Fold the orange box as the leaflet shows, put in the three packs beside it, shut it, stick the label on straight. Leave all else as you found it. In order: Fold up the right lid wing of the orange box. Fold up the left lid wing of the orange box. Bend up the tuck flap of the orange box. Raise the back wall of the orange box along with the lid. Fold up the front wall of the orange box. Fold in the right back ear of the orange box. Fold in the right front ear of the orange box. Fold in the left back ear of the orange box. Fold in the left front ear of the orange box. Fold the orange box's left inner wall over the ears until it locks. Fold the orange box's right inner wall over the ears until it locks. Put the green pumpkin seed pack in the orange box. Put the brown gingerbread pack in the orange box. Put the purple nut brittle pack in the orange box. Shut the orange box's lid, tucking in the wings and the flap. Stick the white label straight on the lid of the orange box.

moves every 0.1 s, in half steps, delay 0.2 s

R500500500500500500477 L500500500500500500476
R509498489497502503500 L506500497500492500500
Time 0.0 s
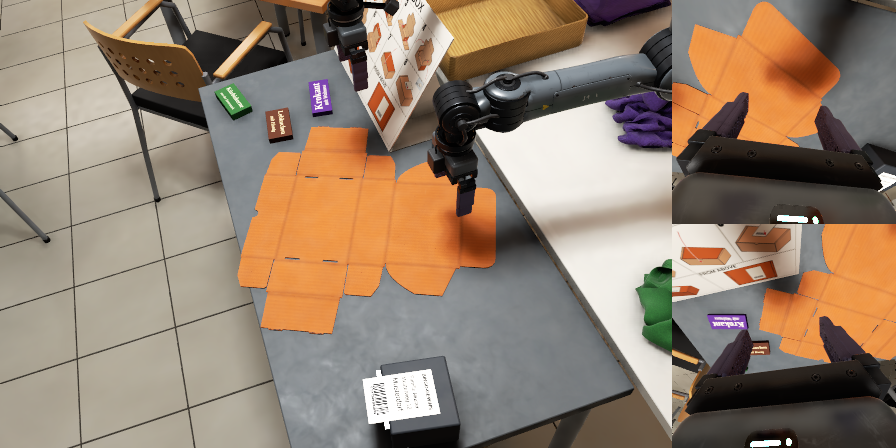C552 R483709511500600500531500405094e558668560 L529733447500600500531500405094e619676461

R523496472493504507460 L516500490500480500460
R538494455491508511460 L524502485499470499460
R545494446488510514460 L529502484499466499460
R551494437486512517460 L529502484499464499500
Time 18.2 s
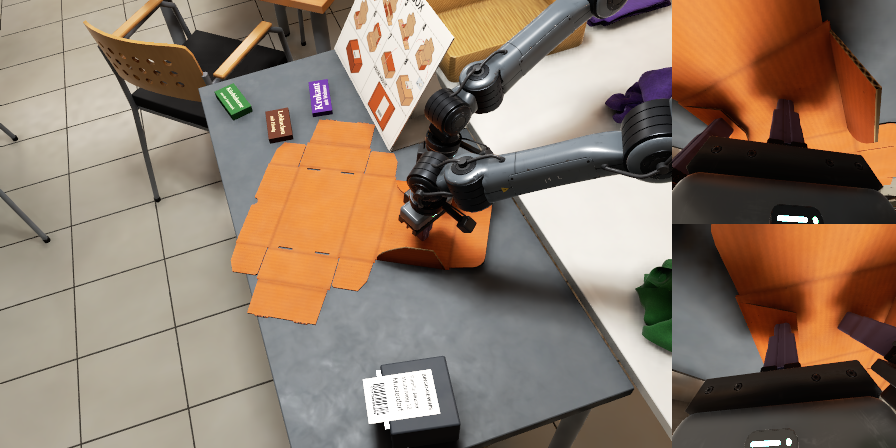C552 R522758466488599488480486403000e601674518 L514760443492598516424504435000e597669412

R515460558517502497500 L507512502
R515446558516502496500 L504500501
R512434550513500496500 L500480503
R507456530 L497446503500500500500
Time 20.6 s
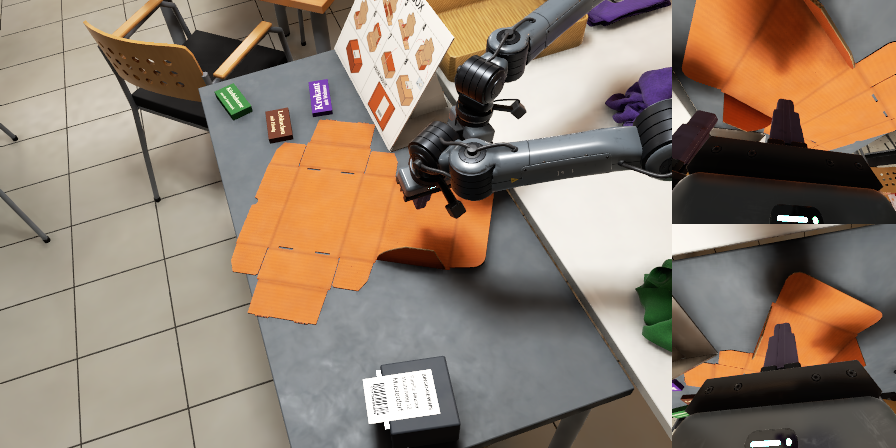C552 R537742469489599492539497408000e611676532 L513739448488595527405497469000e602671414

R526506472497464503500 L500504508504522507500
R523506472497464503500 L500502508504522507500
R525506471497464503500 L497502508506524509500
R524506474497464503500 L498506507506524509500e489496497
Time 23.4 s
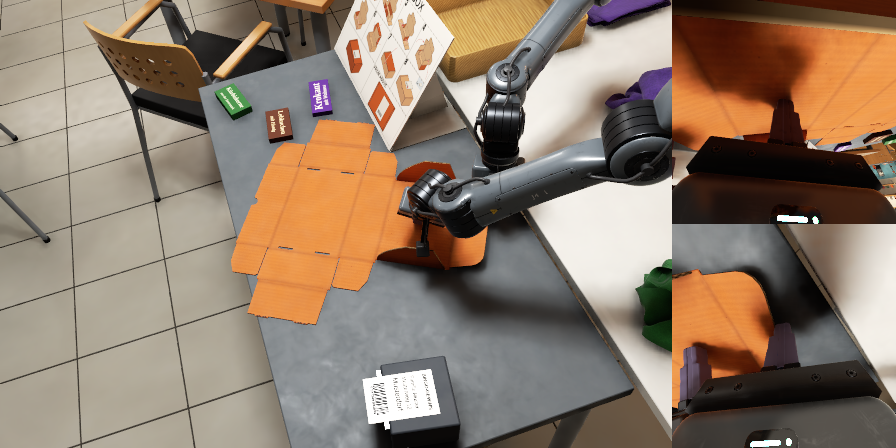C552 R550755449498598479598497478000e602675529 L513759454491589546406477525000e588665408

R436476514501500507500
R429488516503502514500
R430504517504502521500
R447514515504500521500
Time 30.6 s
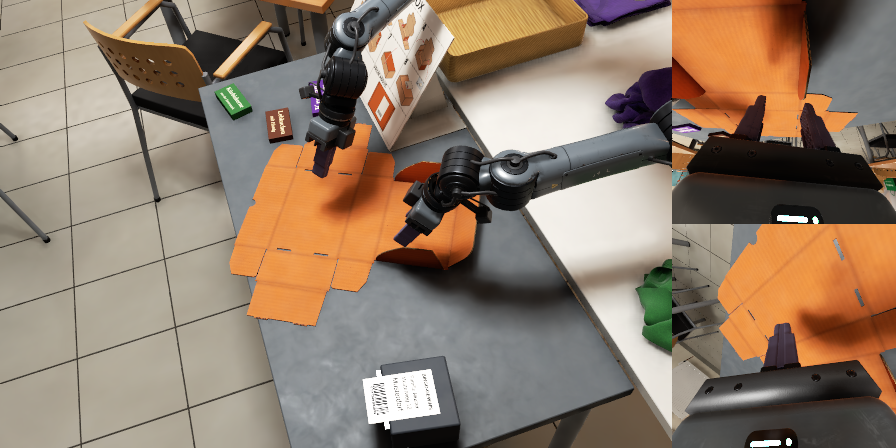C552 R462736467466591475551540577000e535666546 L507740431458589516461498408050e618685431

R472520500501484507500 L509498480500480497500
R490506501500496503500
L501500501
hold
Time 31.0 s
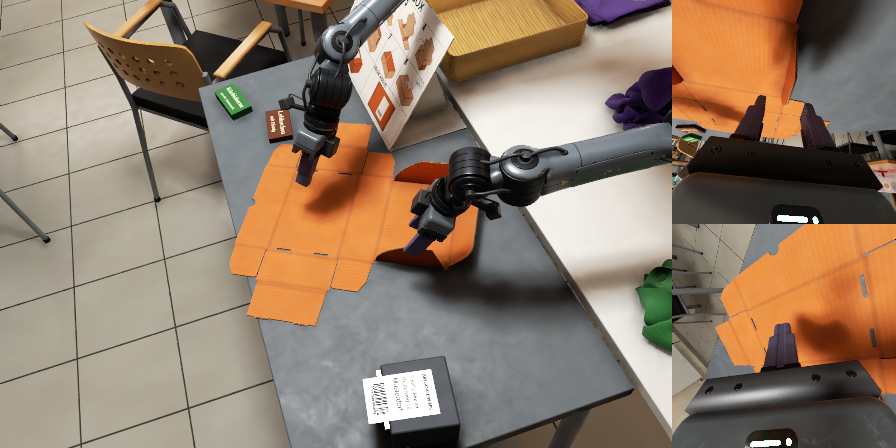C552 R454742467463589472536541584000e529661542 L509740426457590509479499402050e622685430

hold
hold
R499538501 L490536501501500499493
R499572504 L480570502501500499483e475504494
R500576503 L477570502
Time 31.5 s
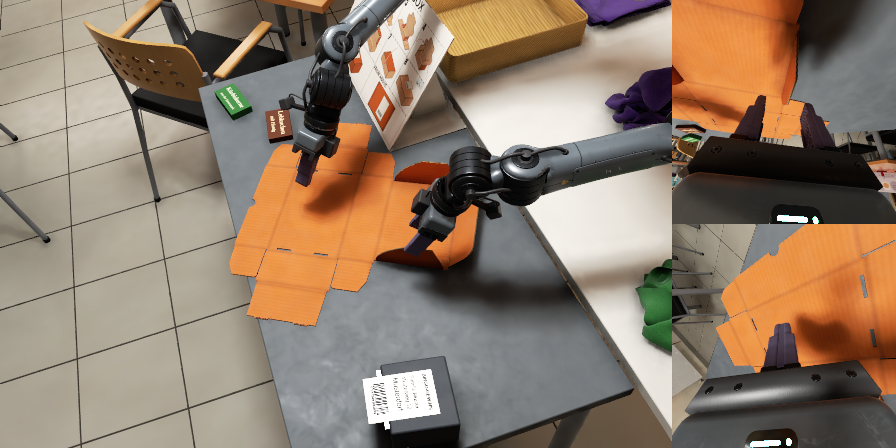C552 R454742467463589472536541584000e530661542 L509740426457590509479499402050e622685429

R500562503 L482558504499502501472
R500542503 L483544503
R503524503 L486532503500500500477
R504518504 L491516503
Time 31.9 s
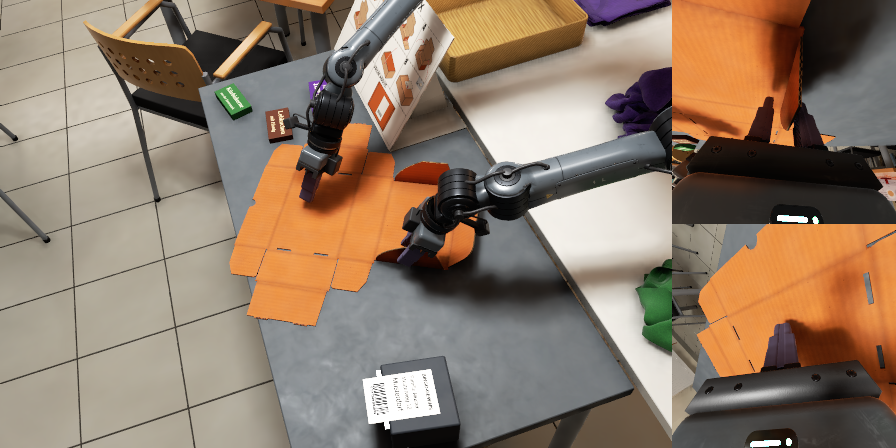C552 R453757468463589472536541584000e531660532 L505754427457590509479500402023e616686427

R504518507500502500500
R506518506 L501504501
hold
hold
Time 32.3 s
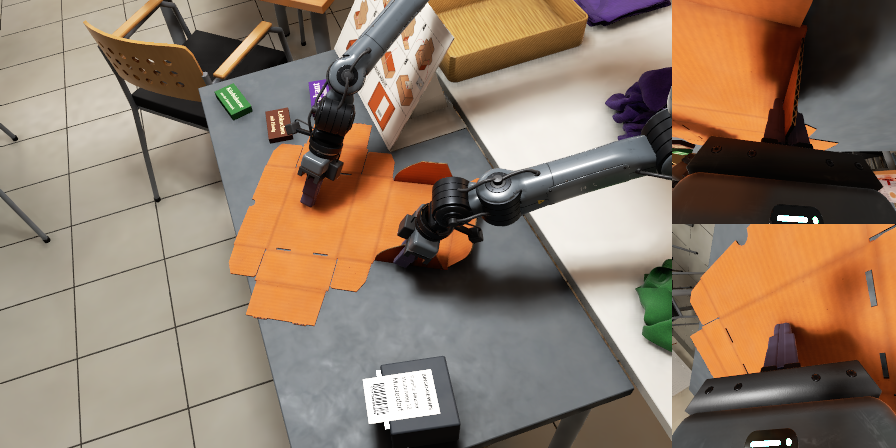C552 R453760468463588472536542583000e531660529 L503758427457590509479500402006e614686426

hold
hold
L497486503505500514500
L490466504508500528500
L479454507506500535500
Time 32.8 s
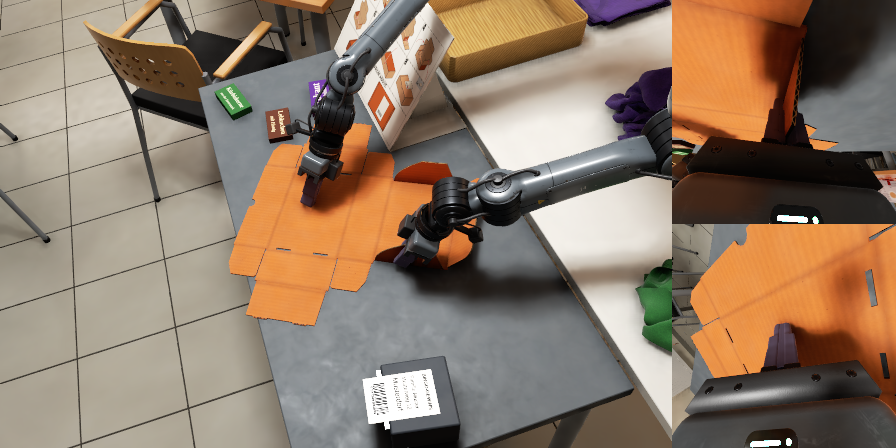C552 R453760468463588471536542583000e531660529 L503758427456590509479500402006e614686426

L467450509507500533500
L462450509503500511500
R507516504503500500500 L456448512497500489500
L452452513495500474500
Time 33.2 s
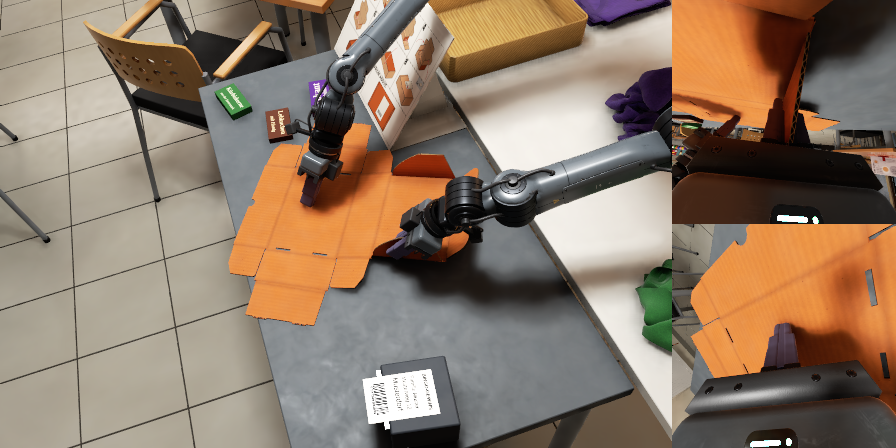C552 R453760468463588471536542583000e531660529 L499750428441580513479500402007e619685428

L449458516493498473500
L447466518493496473500
L446472519492494472500
L439478520491494473500
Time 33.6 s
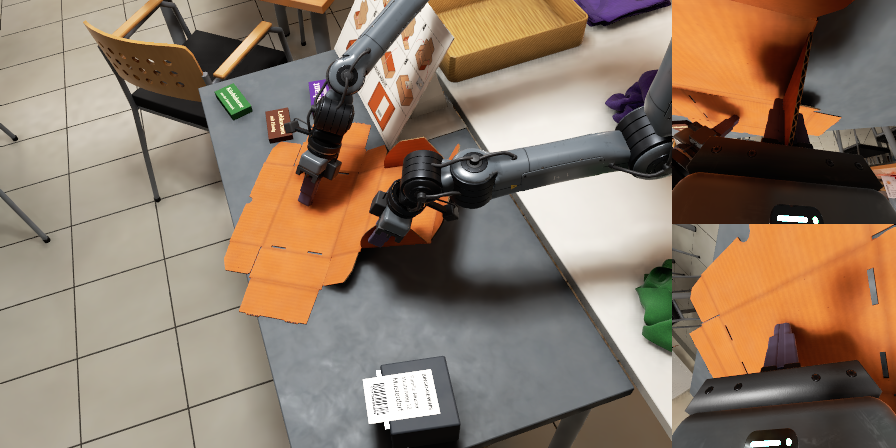C552 R452760469461588473536542583000e531660529 L490742429462592510476501403006e604686428

L435486522491494476500
L433498523490494479500
L435514524489492483500
L435528524489492488500
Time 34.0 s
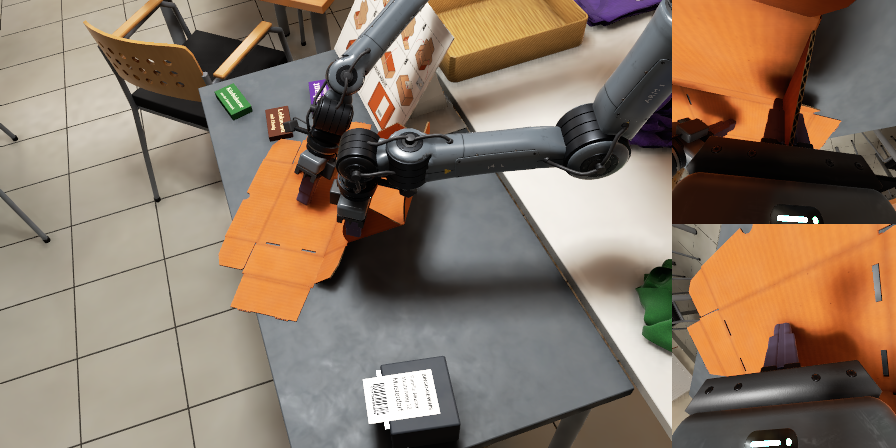C552 R451759469460588474536541584000e531660529 L480736431491599506475503403007e579682427

L440538524489492491500
L456542523493494496500
L471542516496498499500
L486542508500500497500
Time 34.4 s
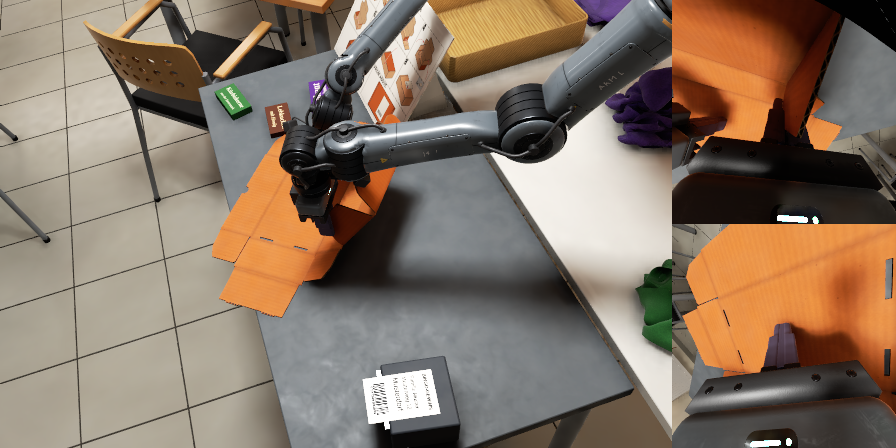C552 R451760470461588474536541584000e531660529 L467740434507600498478500402007e555670426

L483536508503500500500
L487524510
hold
hold
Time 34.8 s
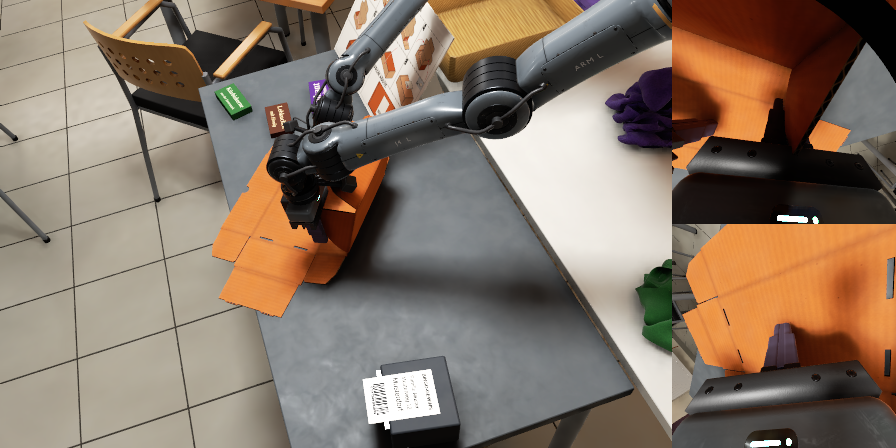C552 R451760469460588473536542584000e531660529 L465747434513599496478499402006e541658428

L497504506
L504492504506500509500
L516478502505500511500
L528472498505498511500
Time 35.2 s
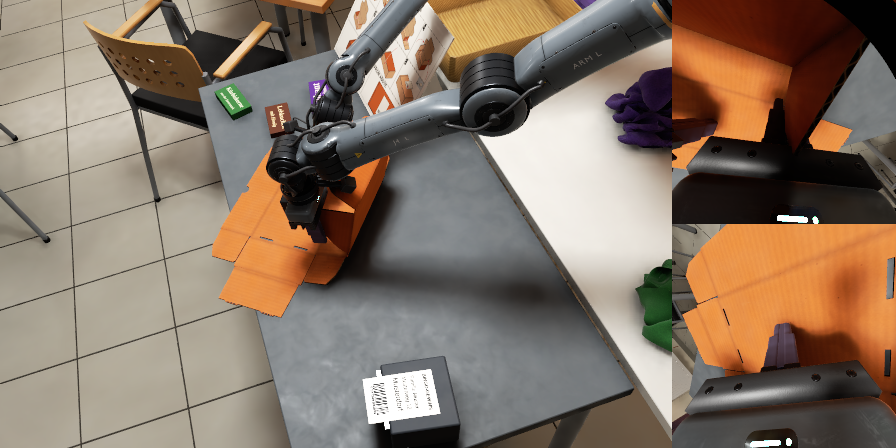C552 R451760469460588473536542584000e531660529 L464747435513599496478499402006e540656428

L541468494504498510500
L550464491503498509500
L557470487503500509500
R508514500 L564478483503500509500
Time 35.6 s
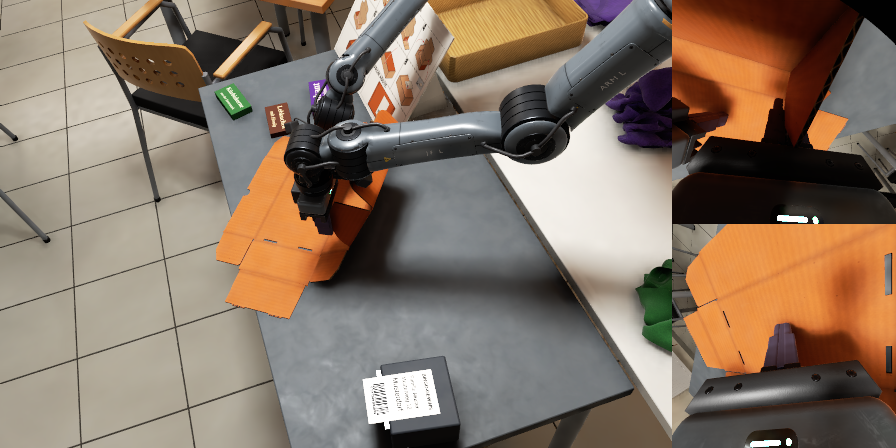C552 R452760469462588473536542584000e531660529 L468741435503600499478500402006e556671426

R504506499 L575490480503498511500
R497490497 L575496480503500514500
R496454501 L550498485500500508500
R496420510
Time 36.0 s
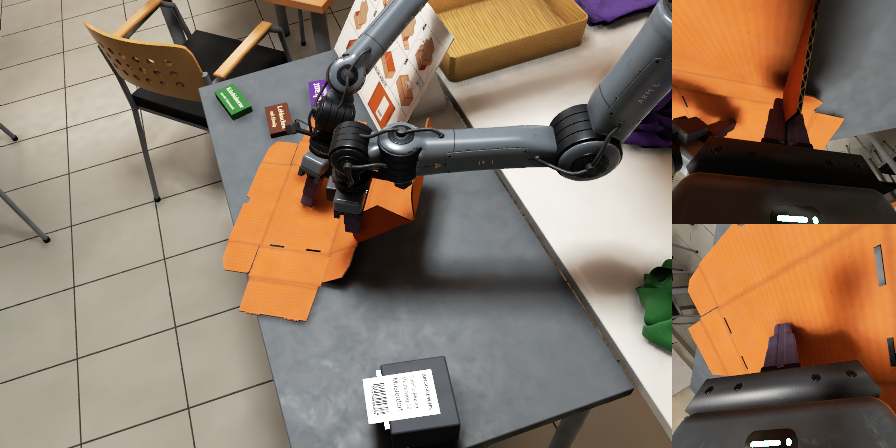C552 R454759467463588471535542584000e531660529 L483737432490600503479501402006e576681425

R494398506 L497498500
R496404501
R501444499
hold
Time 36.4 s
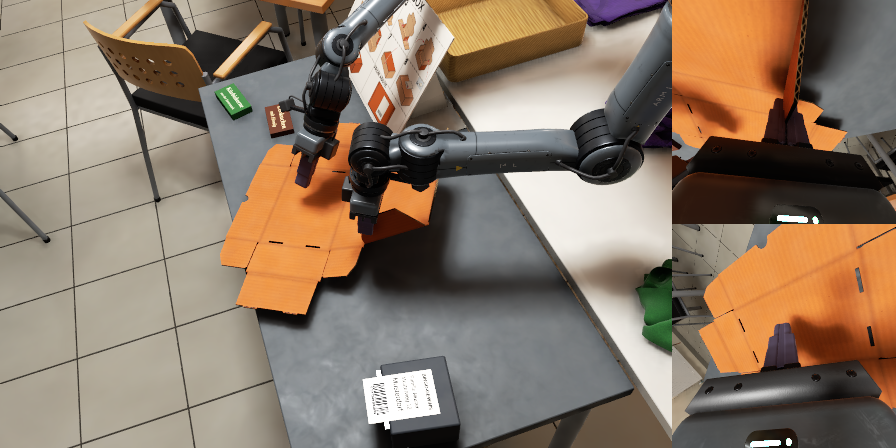C552 R453741468462588472536541584000e529661542 L487736430488599502479500402006e584684425

hold
L500500500
L506500500500498500500
L527500502500486500500
L547502502500474500500
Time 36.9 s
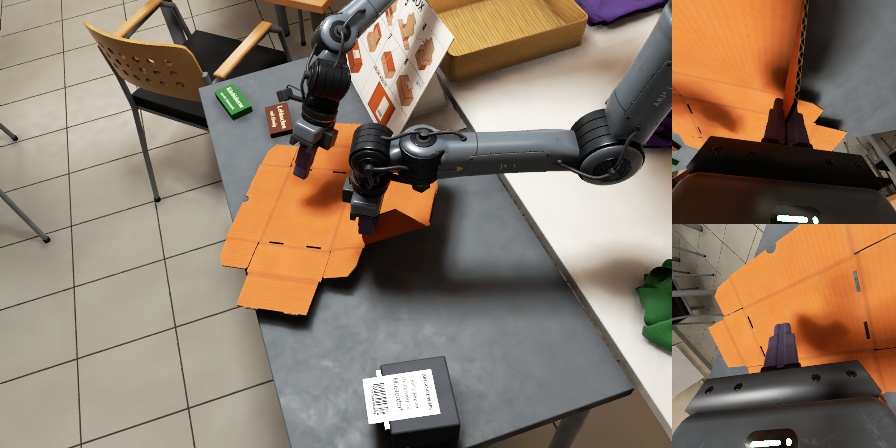C552 R453737468463589473536541584000e529660544 L488736430489599502479500402006e584684425

L555502502500468500500
L555500502500468500500
L554500501500468500500
L554500501500468500500
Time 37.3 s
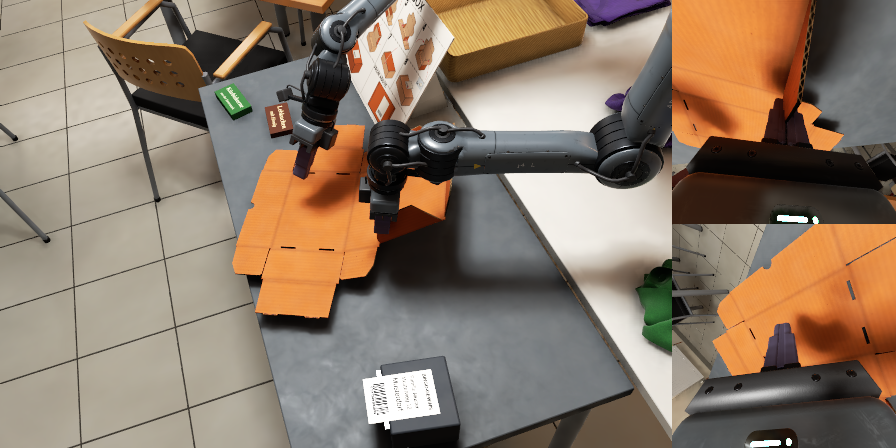C552 R453737468463589473536541584000e529660544 L496736431488599500495500400006e593686423

L555502502500470500500
L555502502500470500500
L554500501500468500500
L548500501501472499524
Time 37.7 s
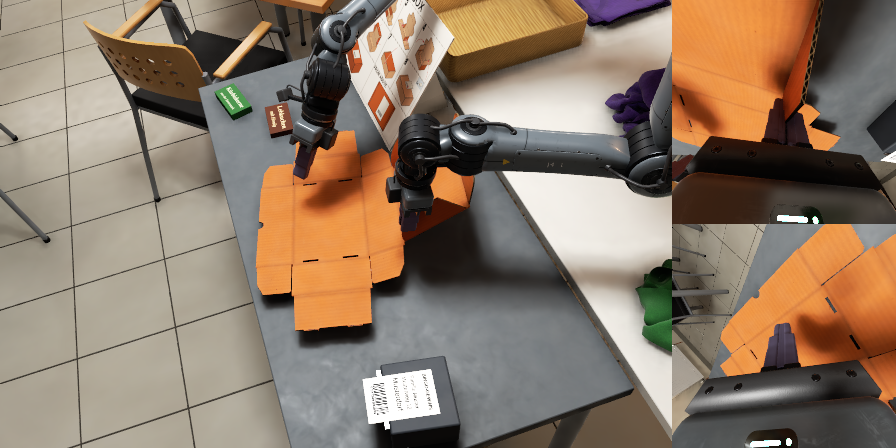C552 R453737468463589472536541584000e529660544 L508736431488599497519500402006e604686419

L528502500501484499500
L508500500
hold
hold
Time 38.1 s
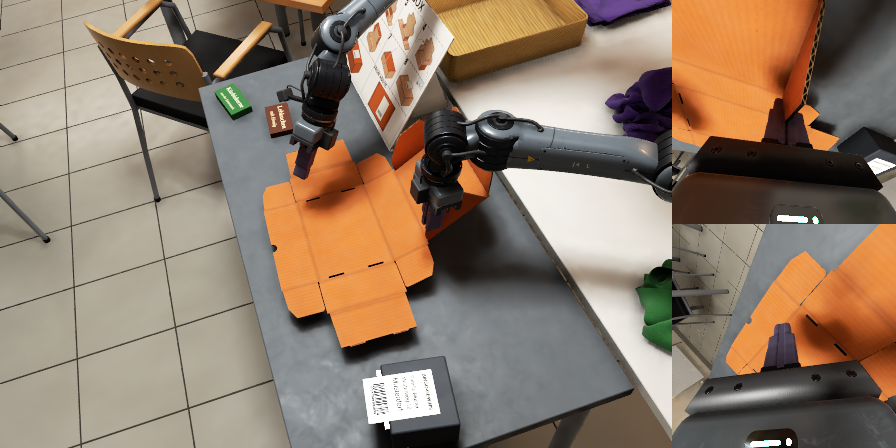C552 R453737468463589472536541584000e529660544 L518737431489599496538500407006e612686414

L500502500
R500500500 L501492501
L501456501
L503420500
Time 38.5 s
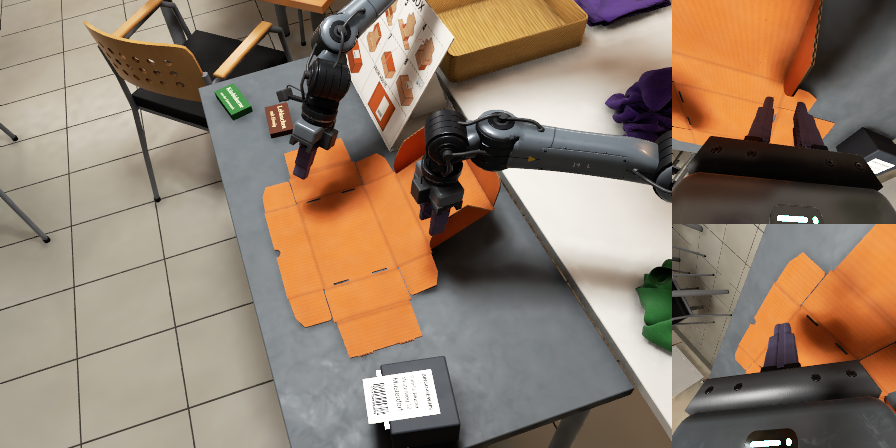C552 R453737468463589473536541584000e529660544 L518736431489599496538500407030e612686414

L504406501
L506416503
L504450501
hold
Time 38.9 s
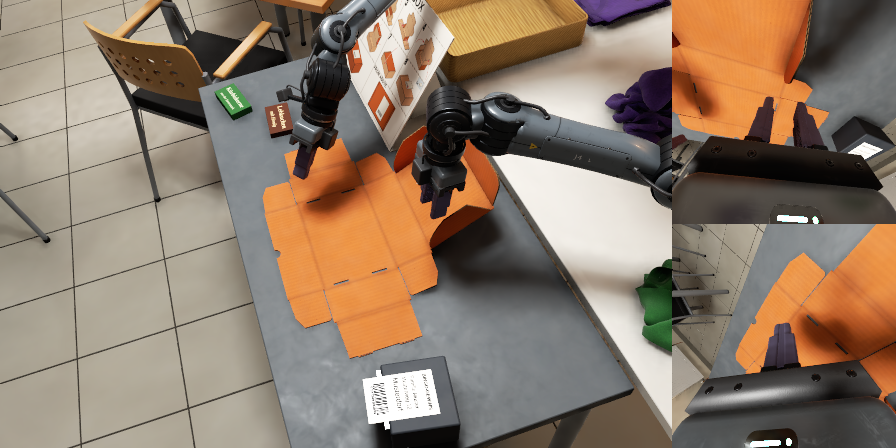C552 R453737467463589472536541584000e529660544 L519724431489599496538500407030e610685411

hold
hold
B499502501
B498510504
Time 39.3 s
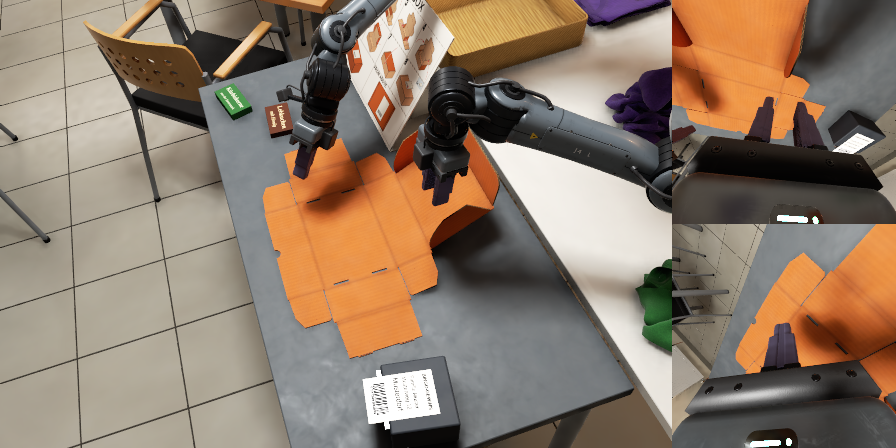C552 R453737468463589473536541584000e529660544 L519715432489599496538500407030e609685410

L501500499 B496525509
B494539514
B492548518
B491551519
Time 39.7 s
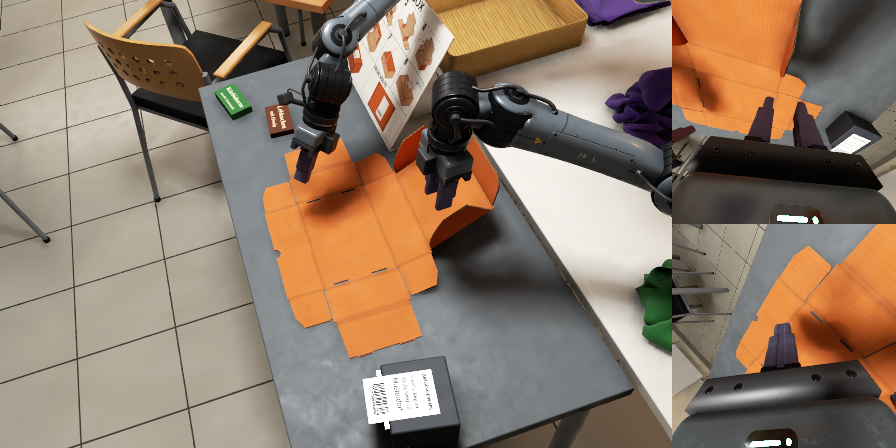C552 R454737462463589472535541584000e529660539 L521715427489599496539501408030e611685405

B491547517
B493536513
B496521508
hold
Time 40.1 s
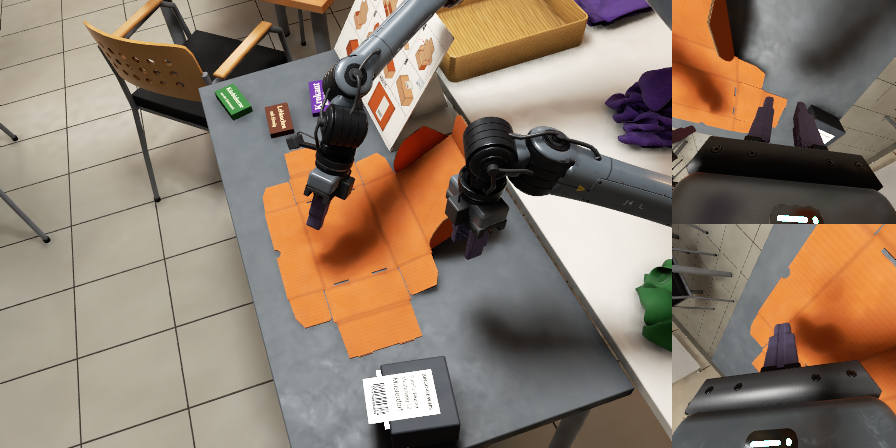C552 R462737434465589470531541586000e533660513 L530715403490599495544500410030e622685385

hold
hold
hold
hold
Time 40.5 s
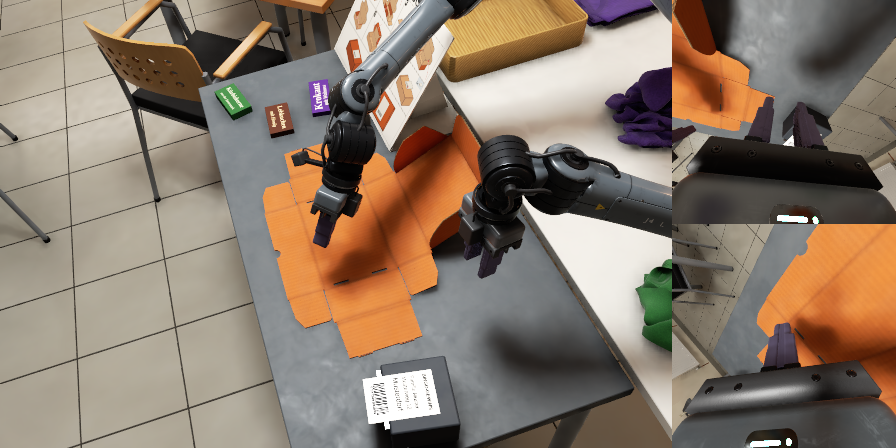C552 R465737425465589470529541586000e534660507 L534715394490599495545500411030e625685380

hold
hold
hold
L499502501500506500500
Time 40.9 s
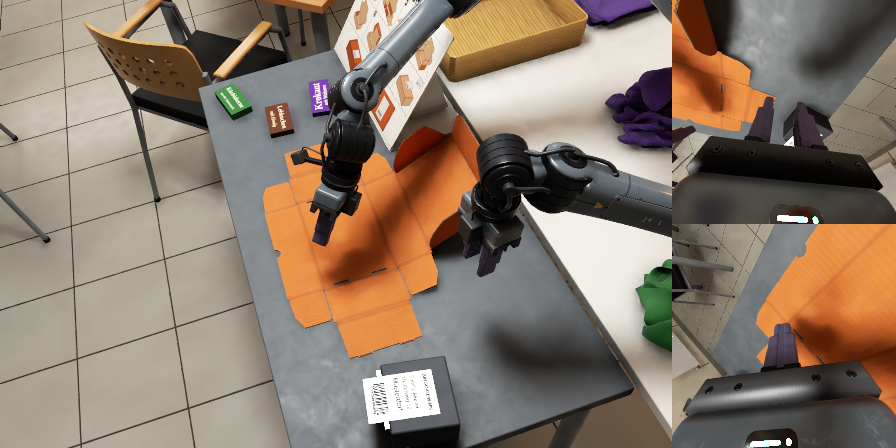C552 R465737425465589470529541586000e534660507 L534715394490599495545500411030e625685380

L496506507497516500500
L493510513494528497500
L488514517492542497500
L483518522492556497500
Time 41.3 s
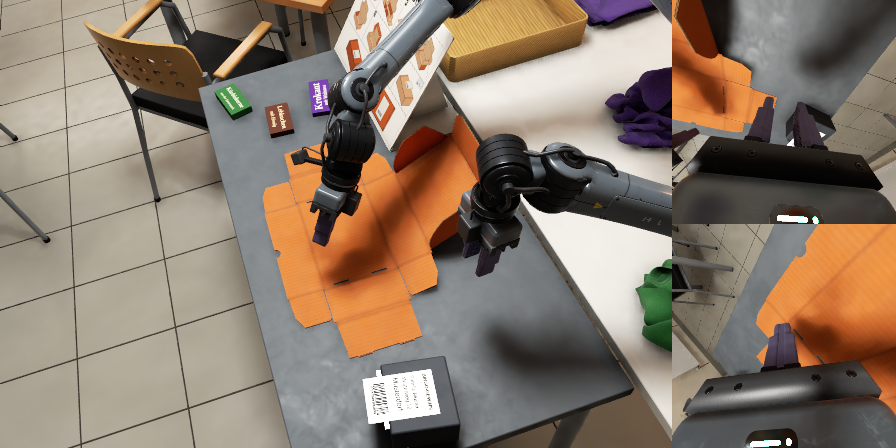C552 R465737424465589470529541586000e534660507 L534716395489599495540499408030e625685380

L483522531492568497500
L481524538489578497500e488502522
L481526544487586496500e484502524
L484524549490594493500e480502522
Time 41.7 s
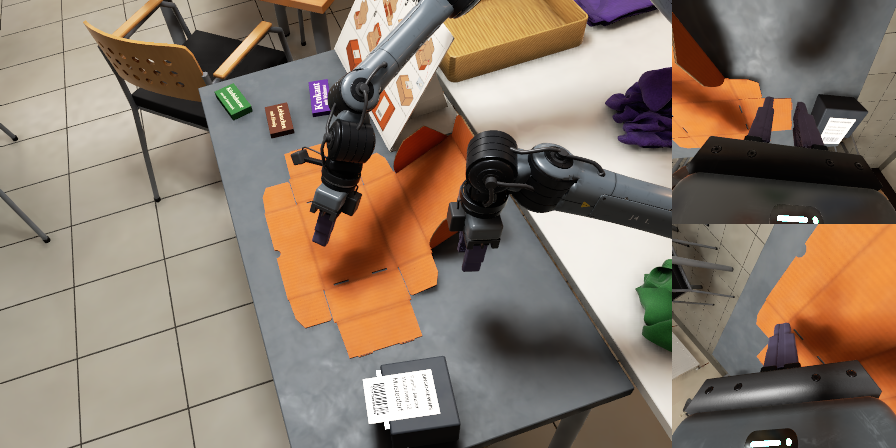C552 R465737424465589470529541586000e534660507 L530720400489599493500493400030e622686382

L489518549489598491500e478502521
L495514549487600490500e478502521
L496510548487600487500
L496508548487602487500
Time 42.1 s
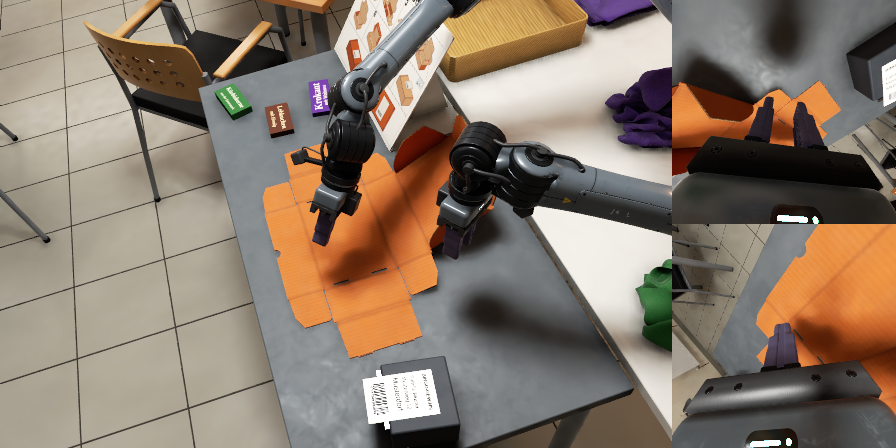C552 R465737424465589470529541586000e534660507 L527725410489599491434486426030e618686387

L498508547486602488500
L498506544486602488500
L498504541487598487500
L497502540487594490500
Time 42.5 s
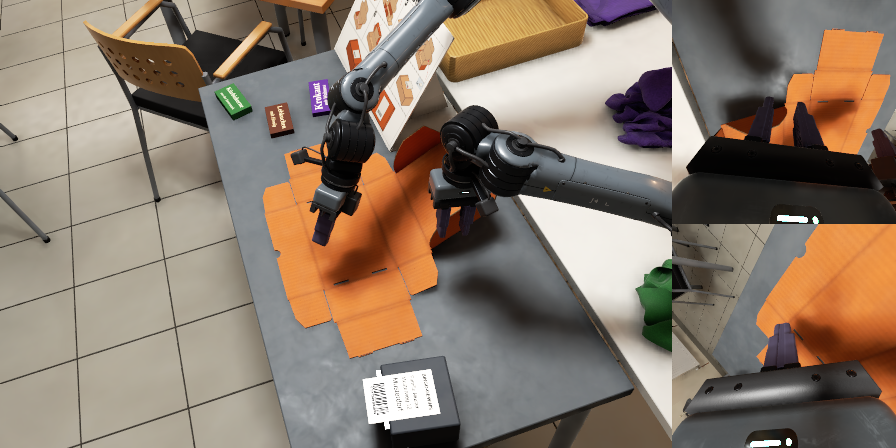C552 R465737425465589470529541586000e534660507 L526727421490599489401490496030e612686392

L498502535487590490500e479496512
L498500530487582490500e481496512
L497500528489574491500e484496515
L498500524492564491500e486496514
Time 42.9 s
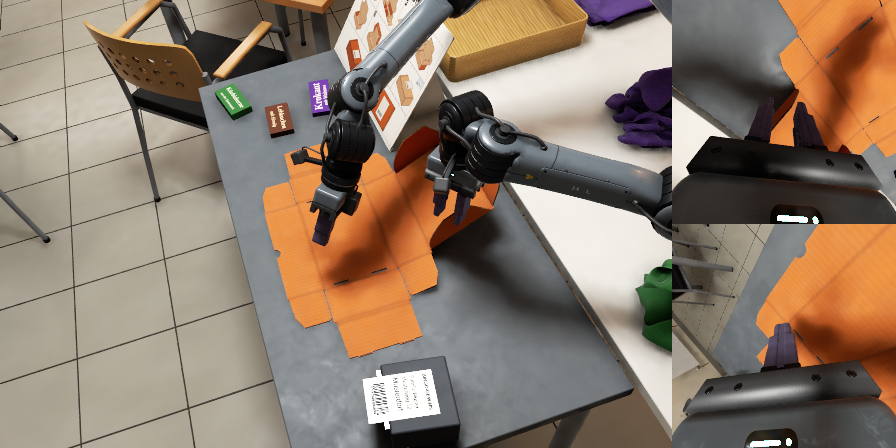C552 R465737425465589470529541586000e534660507 L526728430490599486423501564030e607685396

L500498520493552493500e488496511
L498500516493542496500e490496510
L500500511494530497500
L500500506497518497500
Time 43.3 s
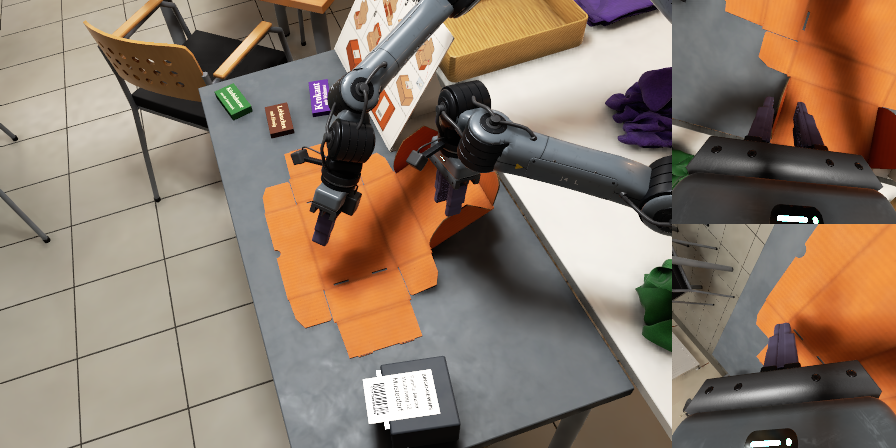C552 R465737425465589470529541586000e534660507 L525728435489598484464511593030e604684399

hold
hold
R505504520504492496500
R511508543511482492500
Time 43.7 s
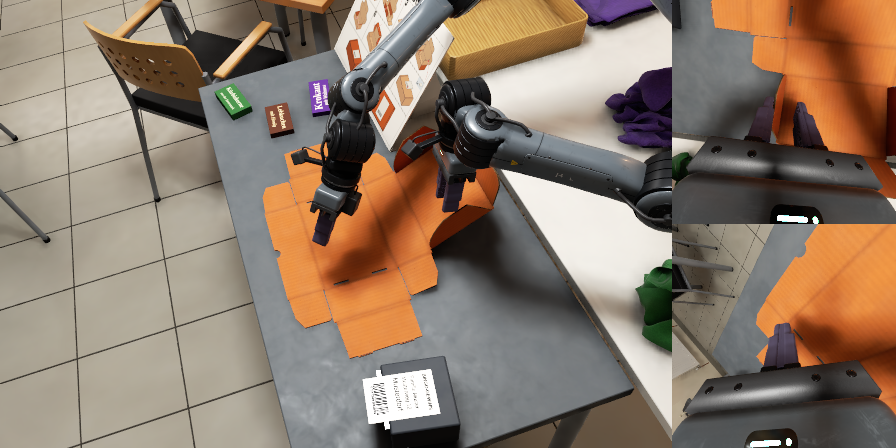C552 R465737425465589470529541586000e534660507 L525728437488598483479514597030e602684401

R512508553513480490500
R512510550512480489500
R512520547513480487500 L500500500
R511526545513482490500
